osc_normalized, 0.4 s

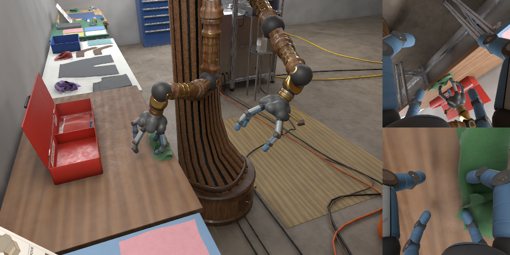R -52 -660 889, -34 -6 -94, 94 -11 -33, 110, tips 0 -66 179, 65 -1 178, 0 63 178, -65 0 179. L 406 -546 990, -44 -40 -81, 70 -72 -2, 160, tips 0 89 179, 90 0 179, 0 -90 179, -90 0 179. Base. Camera 643 -1505 1599, -41 76 -51, 89 46 -3

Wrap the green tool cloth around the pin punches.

[-0.005, -0.031, 0.005, -0.002, -0.014, 0.014, -0.30, 0.000, -0.020, 0.000, 0.043, 0.001, -0.004, 0.001, 0.055, 0.002, -0.016, 0.000, 0.000, 0.000, 0.000, 0.000, 0.000, 0.000, 0.000, -0.63, 0.000, 0.000, 0.000, 0.000, 0.000, 0.000, 0.000, 0.000, 0.000, 0.000, 0.000, 0.000, 0.000, 0.000, 0.000]
